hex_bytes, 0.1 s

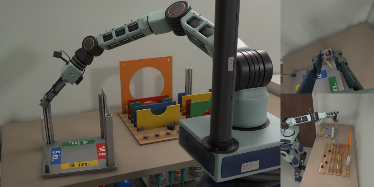R -377 497 1348, -69 71 -13, -17 1 98, 29. Base. Camera 696, -1 33 94, 100 2 0

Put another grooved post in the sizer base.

7EA802817800800800FFF800800800
